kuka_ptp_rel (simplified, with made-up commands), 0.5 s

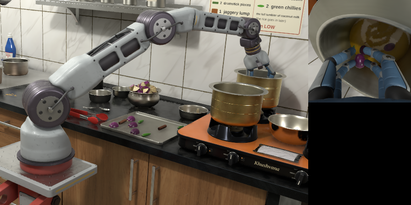R joints 32 51 44 0 57 -152, 1030 -449 199, 40 -25 -88, -41 81 -42, 17, tips 18 -16 147, 18 16 146, -18 18 147, -18 -18 147. Torso joints 336. Camera -476 -845 509, 83 49 -27, 53 -85 6

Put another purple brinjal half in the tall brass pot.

PTP_REL {A1 0.01, A2 0.03, A3 -0.31, A4 0.00, A5 0.28, A6 -0.01}
GRIP(30.4)
SET_thumb({thumb_x 0.0, thumb_y -8.2, thumb_z 0.0})
SET_index({index_x 0.0, index_y 8.7, index_z -0.1})
SET_middle({middle_x 0.0, middle_y 7.0, middle_z 2.0})
SET_ring({ring_x 0.0, ring_y -7.8, ring_z 1.8})
